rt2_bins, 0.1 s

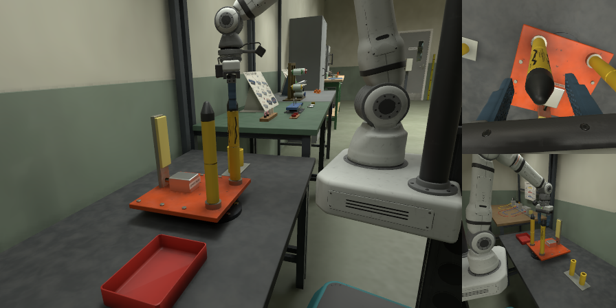R 435 160 315, 0 0 -100, -58 81 1, 62. Camera -49 866 409, 55 -78 -28, -82 -56 -4

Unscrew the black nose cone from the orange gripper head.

0 128 128 127 128 128 128 112
